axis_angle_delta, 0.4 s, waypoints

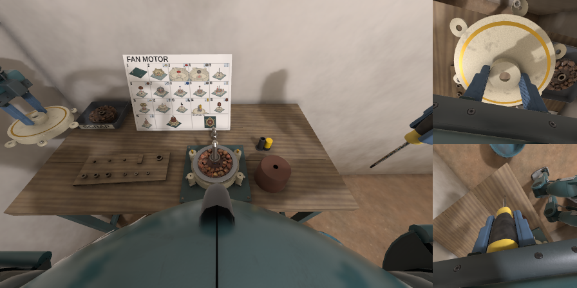R 309 -389 293, 1 2 -100, -94 35 0, 29. L 488 581 179, 0 0 -100, 100 2 0, 48. Base. Head 0 50. Camera 107 1 493, 64 0 -77, 0 -100 0

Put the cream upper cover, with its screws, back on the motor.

right position: 0.0 0.0 0.0; gripper: 0.0
left position: -1.0 -5.8 6.0; rotation: 0.03 -0.02 1.00 3.1; gripper: 3.8
base: 0.0 0.0 0.0
